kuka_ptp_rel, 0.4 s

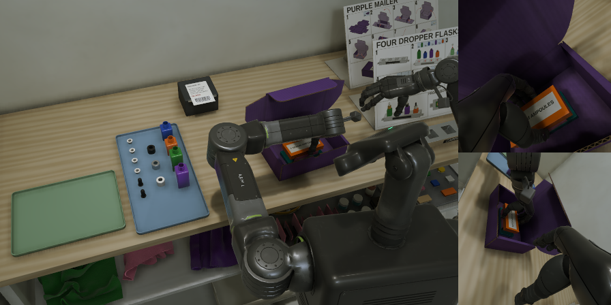R joints 73 42 -26 86 92 -92 -45, 567 -239 972, 21 13 -97, 23 96 18, 92, tips 15 -8 124, 21 97 127, 4 101 125, -12 101 121, -28 101 104. L joints 102 10 -95 90 54 -89 96, 571 -24 849, 3 1 -100, -97 -25 -3, 51, tips 14 -11 124, 20 -77 125, 4 -77 125, -13 -77 122, -27 -73 109. Torso joints 180. Base. Camera -340 371 1838, 67 -11 -73, -15 -99 2

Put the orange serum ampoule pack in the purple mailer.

R: GRIP(91.7)
L: GRIP(38.7)
L: SET_thumb({thumb_x -1.2, thumb_y 39.9, thumb_z 10.8})
L: SET_index({index_x -0.3, index_y -21.9, index_z 4.8})
L: SET_middle({middle_x 0.0, middle_y -13.0, middle_z 3.1})
L: SET_ring({ring_x -0.1, ring_y -6.7, ring_z 1.4})
